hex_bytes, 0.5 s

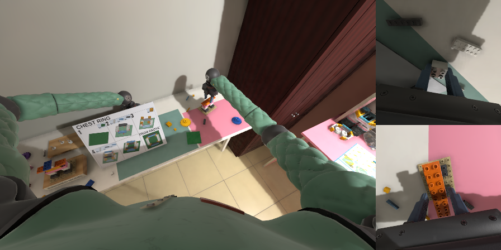R 155 747 744, 0 100 0, 65 0 -76, 45. L -337 821 600, 30 94 -17, 50 0 87, 30. Base. Head 5 55. Camera 846, 0 83 56, 100 0 0

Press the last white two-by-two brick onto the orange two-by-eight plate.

6F2C1667D7F980180075550794B3A789681898EFFF7FF7FE7FD800800
